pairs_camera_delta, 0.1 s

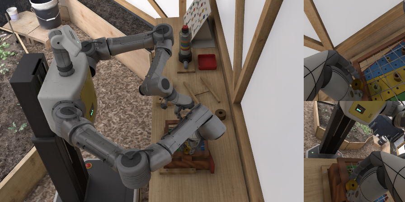R 151 209 1411, 7 72 69, -72 -44 53, 20, tips 16 32 134, 26 69 135, 7 68 135, -11 43 70. L 156 79 1546, 7 72 69, -99 13 -4, 21, tips 15 -31 134, 26 -70 136, 7 -68 136, -11 -43 71. Base. Camera 1268, -7 -72 -69

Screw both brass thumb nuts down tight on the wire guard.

R: position x=-1 y=+1 z=-1 rotation rx=+1.0 ry=+16.5 rz=+15.3 grip=-16 thumb thumb_x=+2 thumb_y=+17 thumb_z=-6 index index_x=-1 index_y=-7 index_z=-2 middle middle_x=-1 middle_y=-5 middle_z=-2 ring ring_x=+0 ring_y=+0 ring_z=-3 | L: position x=-1 y=+0 z=+1 rotation rx=+1.7 ry=+16.6 rz=+15.8 grip=-17 thumb thumb_x=+2 thumb_y=-17 thumb_z=-4 index index_x=-1 index_y=+6 index_z=-2 middle middle_x=+0 middle_y=+7 middle_z=-3 ring ring_x=+0 ring_y=+0 ring_z=-3 | base forward=+0 left=+0 turn_left=+0.0
